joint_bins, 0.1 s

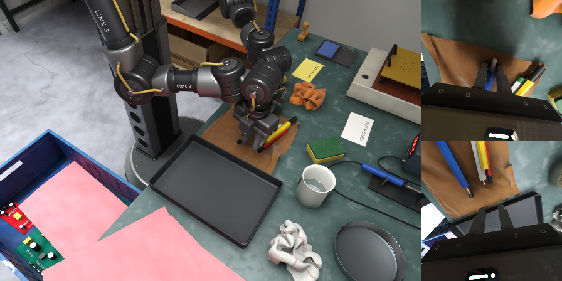R joints 10 2 -23 98 19 -107 -75, 448 -158 94, 0 0 -100, 98 -18 0, 28. L joints 10 -5 -40 81 7 -94 -58, 404 26 22, 0 6 -100, 100 -2 0, 21. Torso joints 865. Base. Camera 637 -634 741, -35 51 -79, 83 56 0

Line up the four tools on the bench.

128 128 128 128 128 128 128 65 128 128 128 127 128 129 128 30 128 128 128 128
